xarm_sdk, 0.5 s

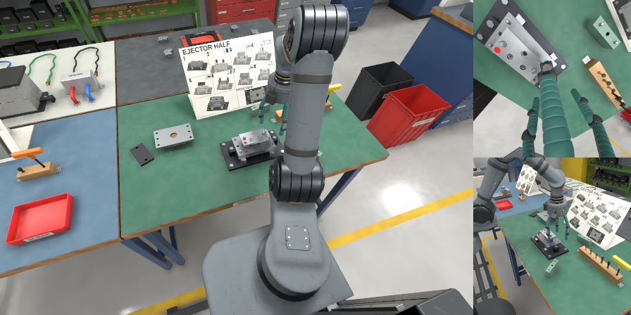R 531 -184 123, 1 -1 -100, 100 0 1, 92. Base. Camera 8 146 748, 54 -18 -82, -31 -95 0
arm.set_servo_cartesian([530.8, -183.9, 122.8, 179.7, 0.3, 89.9])
arm.set_gripper_position(609)
base.move(0.0, 0.0, 0.0)

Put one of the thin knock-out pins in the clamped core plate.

arm.set_servo_cartesian([530.7, -183.6, 123.1, 179.7, 0.3, 90.0])
base.move(0.0, -99.9, 0.0)
